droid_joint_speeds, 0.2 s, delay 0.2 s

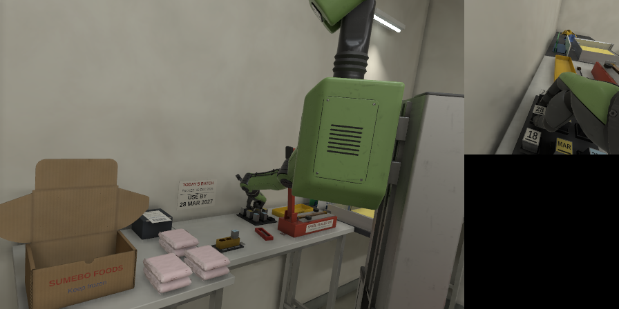R joints 18 50 38 -58 121, 361 -767 40, 31 -33 -89, -64 -76 6, 5, tips 15 31 124, 17 59 126, 6 44 71, -10 40 63. Torso joints 778. Base. Camera 90 679 491, 27 -96 -13, -95 -28 11

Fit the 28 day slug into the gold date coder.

[-0.07, 0.04, 0.21, -0.22, 0.04, 1.00, 0.000, 0.000, 0.000, 0.000, 0.000, 0.000, 0.000, 0.000, -0.008, 0.000, 0.000, -0.008, 0.000, 0.000, 0.000, 0.00]
